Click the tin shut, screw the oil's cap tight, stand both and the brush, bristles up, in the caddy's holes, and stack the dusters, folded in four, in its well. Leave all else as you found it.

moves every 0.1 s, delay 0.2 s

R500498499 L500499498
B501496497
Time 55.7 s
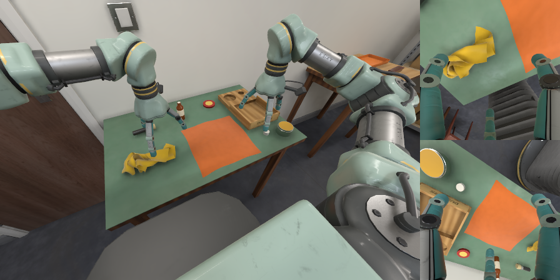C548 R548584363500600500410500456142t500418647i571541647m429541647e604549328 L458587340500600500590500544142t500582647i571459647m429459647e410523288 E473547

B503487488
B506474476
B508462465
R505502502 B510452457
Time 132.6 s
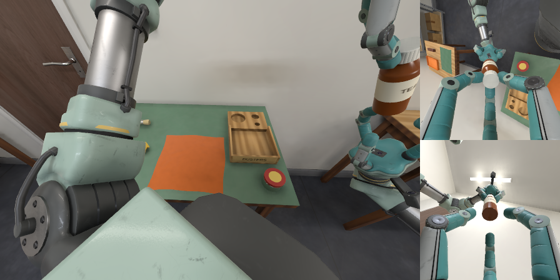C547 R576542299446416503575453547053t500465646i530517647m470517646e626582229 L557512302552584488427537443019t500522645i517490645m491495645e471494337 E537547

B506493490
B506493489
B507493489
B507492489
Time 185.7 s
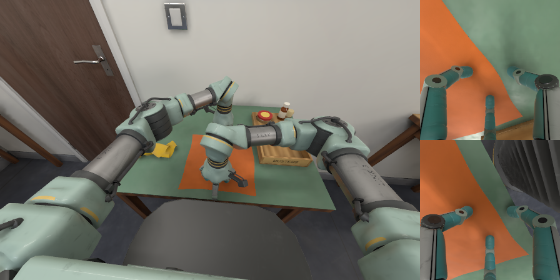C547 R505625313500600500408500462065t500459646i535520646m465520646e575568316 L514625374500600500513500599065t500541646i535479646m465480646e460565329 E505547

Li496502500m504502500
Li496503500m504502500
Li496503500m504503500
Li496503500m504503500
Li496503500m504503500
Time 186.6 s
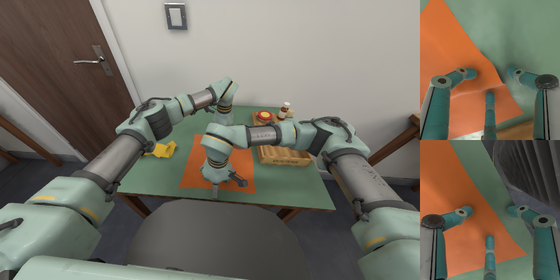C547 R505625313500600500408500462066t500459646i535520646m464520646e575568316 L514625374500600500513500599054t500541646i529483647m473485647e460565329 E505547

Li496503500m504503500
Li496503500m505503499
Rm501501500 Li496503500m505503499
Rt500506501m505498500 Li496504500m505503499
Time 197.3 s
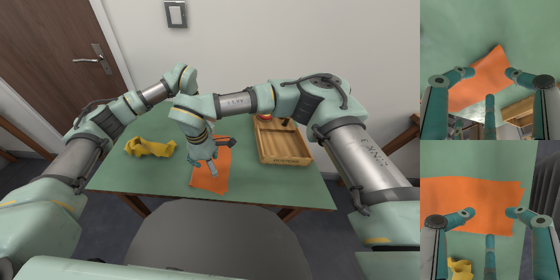C548 R500609325518598505448514416058t500463647i532519646m467519647e557542320 L493610367524597497522498597058t500537646i532482646m468481646e425566327 E505547

R528502523497460508500 L494501464503517507500
R528502523497460508500 L494502465503517507500
R527503523497461508500 L494502467503516507500
R527504523496461507500 L495503471502513506500
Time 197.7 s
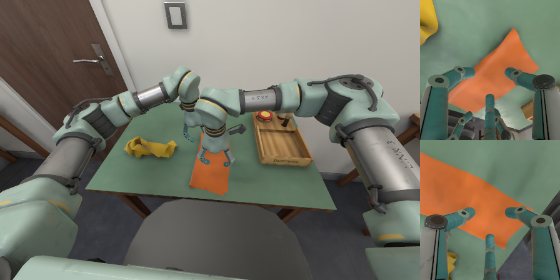C547 R508610332507600506487507401058t500463647i532519646m467519647e571542318 L491610356516599498540496592058t500537646i532482646m468481646e420565326 E505547

R525505522497464507500 L496502476502511505500
R521504519497469506500 L497502480502509504500
R516503514498476505500 L497501484502507503500
R509501508 L498501489501505502500
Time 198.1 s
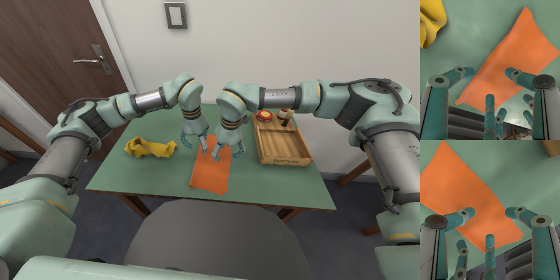C547 R515611339497600503526504404058t500463647i532519646m468519647e582543315 L489611348509600499553496585058t500537646i532482646m468481646e418563326 E505547

hold
hold
hold
hold
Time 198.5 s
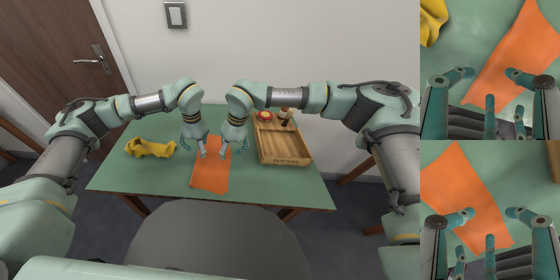C547 R518612342493600501542503409058t500463647i532519646m468519647e586544314 L488612345507600500557496582058t500537646i532482646m468481646e417562326 E505547

R497506499500500498500 L501507499500500502500
R493514499500500496500 L502515498500500504500
R489524499500499494500 L503525498500500506500
R489528499500499494500 L503529498500500506500
R491527499 L502527499
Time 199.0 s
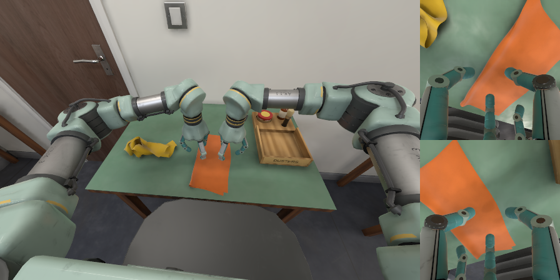C547 R517615342495600500542502409058t500463647i532519646m468519647e585544315 L488615345505600499558498582058t500537646i532482646m468481646e418563326 E505547

R495523498500500498500 L501522498
R498515498 L501514498
hold
hold
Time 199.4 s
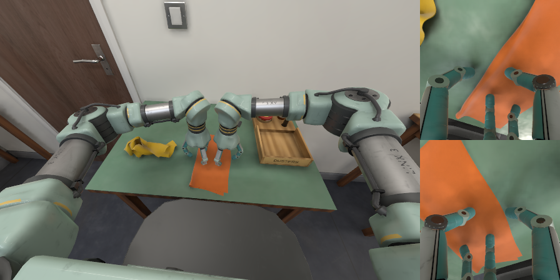C547 R515623342500600500543500410058t500463647i532519646m468519647e579548317 L489623344500600499558501582058t500537646i532482646m468481646e421566326 E505547

L500500499
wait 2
Lt500497502i499500500m503502501
Lt500495501i498501500
Lt500495501i496502500
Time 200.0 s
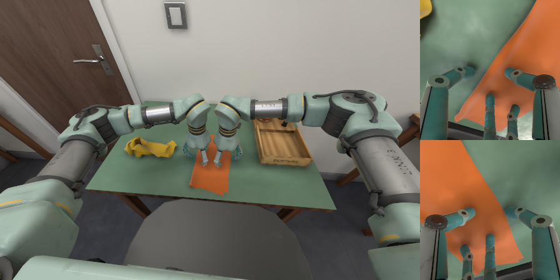C547 R514624342499600500542500409058t500463647i532519646m468519646e579550317 L489624345500600500558500582058t500537646i532482646m468481646e421568326 E505547

Rm500500501 Lt500495501i496503500m504502500
Lt500495501i497502500m505502500
Lt500495501m505503500
Lt500494500m505503500
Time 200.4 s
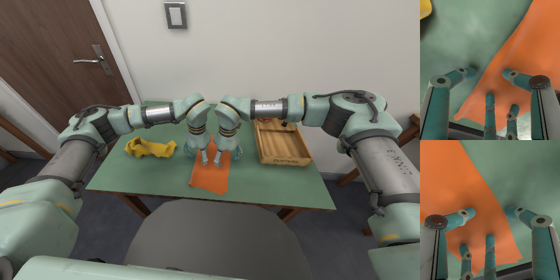C547 R514624342499600500543500409058t500463647i532519646m468519646e579550317 L489624345501600500558500582051t500532648i529483646m471483647e421568326 E505547

Lt500493499m505503499
Lt500493499m505503499
Lt500493499m505503499
Rm499499501 Lt500493499m505503499
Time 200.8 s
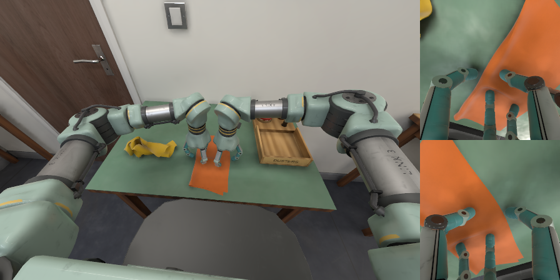C547 R514624342499600500543500410058t500463647i532519646m468519647e579550317 L489624345501600500558499582041t500527648i528484646m477486647e421568326 E505547

Lt500493499m505503499
Lt500493499m505503499
Lt500493499m505503499
Lt500493498m505503499
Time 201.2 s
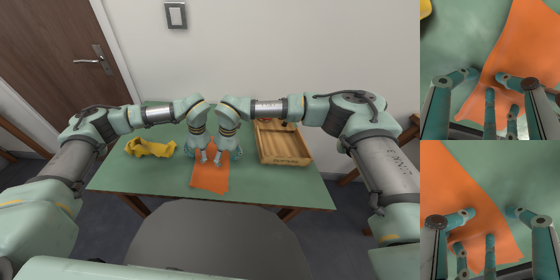C547 R514624342499600500543500410058t500463647i532519646m468518647e579550317 L489624345501600500558500582031t500519647i528484646m482490646e421568326 E505547

Rt500507500i496497500m505497500 Lt500492498m505503499
Rt500504502m503498501 Lt500492497m505503498
Rt500505501i496498500m504498500 Lt500492497m505503498
Rt500505501m504498500 Lt500492497i501498501m505503498
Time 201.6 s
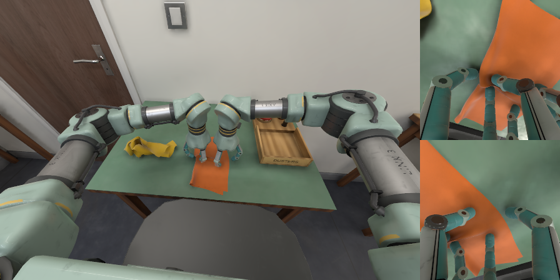C547 R514624342499600500543500410056t500464647i532518646m469518647e579550317 L489624345500600500558500582022t500510645i528485646m487493645e421568326 E505547

Rt500505501m505497500 Lt500492497i501497501m505503498
Rt500505501m505498500
Rt500506500m505498499 Li501496502
Rt500507499m505497499
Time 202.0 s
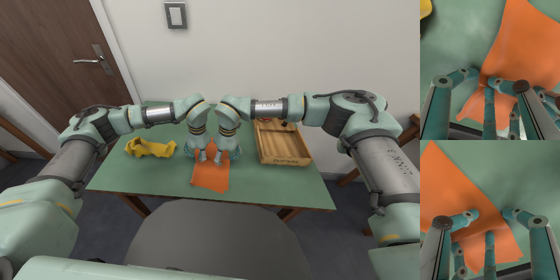C547 R514624343499600501543501410046t500471648i528516646m473515647e579550317 L489624345500600499558500582016t500504644i527485646m490493644e421568326 E505547

Rt500507499m505497499 Li501497501
Rt500507499m505497499 Li502498501
Rt500507499m505497499 Li503498500
Rt500507499m505497499
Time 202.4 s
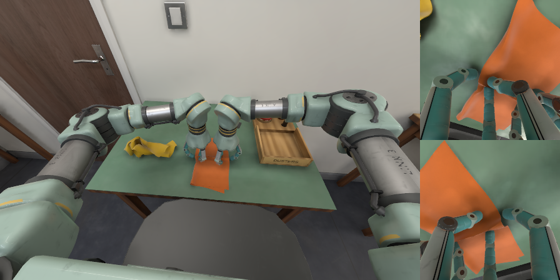C547 R514624343499600501543501410037t500478647i528516646m479512646e579550317 L489624345500600500558500582016t500504644i527484647m490492644e421567326 E505547

Rt500507499m505497499 Li504499499
Rt500507498m505497499
Rt500507498m505497499 Li502501500
Rt500508498m505497499 Li500501500
